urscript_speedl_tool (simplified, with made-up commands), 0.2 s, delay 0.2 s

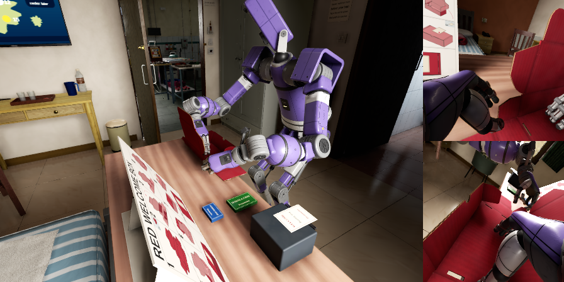R -53 479 941, 0 100 -3, 39 -2 -92, 96, tips 16 -8 122, 21 106 124, 4 107 125, -13 107 122. L -6 450 723, -25 71 66, 93 0 36, 30, tips 15 -24 125, 24 -69 125, 6 -69 125, -10 -41 66. Base. Camera 1254, -1 43 90, 100 2 0

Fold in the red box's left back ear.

right: speedl(in_tool([0.000, 0.000, 0.000, 0.00, 0.00, 0.00]), a=5)
right: rq_move(1)
right: set_thumb([0.000, 0.000, 0.000])
right: set_index([0.000, 0.000, 0.000])
right: set_middle([0.000, 0.000, 0.000])
right: set_ring([0.000, 0.000, 0.000])
left: speedl(in_tool([0.038, 0.111, 0.040, 0.21, 0.00, -0.22]), a=5)
left: rq_move(173)
left: set_thumb([0.000, 0.000, 0.000])
left: set_index([0.000, 0.000, 0.000])
left: set_middle([0.000, 0.000, 0.000])
left: set_ring([0.000, 0.000, 0.000])
set_base([0.000, 0.000, 0.00])
